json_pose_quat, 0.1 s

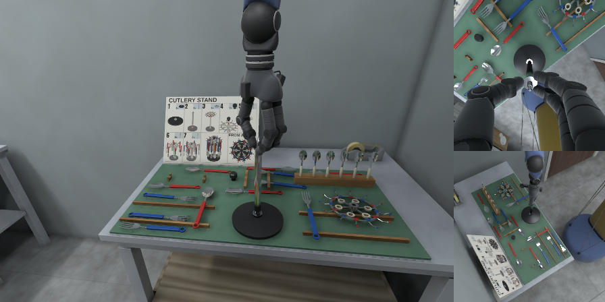R 608 -307 261, 0 0 -100, -68 -73 0, 16, tips 0 -22 176, 15 16 178, -15 18 179. Base. Camera 76 -320 504, 88 16 -44, 15 -99 -5
{"arm": {"position": [0.608, -0.307, 0.261], "rotation": [0.001, 0.930, -0.368, -0.001], "gripper": 0.016, "thumb": [0.000, -0.022, 0.176], "index": [0.015, 0.016, 0.178], "middle": [-0.015, 0.018, 0.179]}, "base": [0.000, 0.000, 0.000]}

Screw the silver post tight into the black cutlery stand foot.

{"arm": {"position": [0.609, -0.307, 0.261], "rotation": [0.002, 0.833, -0.553, 0.000], "gripper": 0.001, "thumb": [0.000, -0.011, 0.173], "index": [0.015, 0.007, 0.175], "middle": [-0.015, 0.007, 0.175]}}
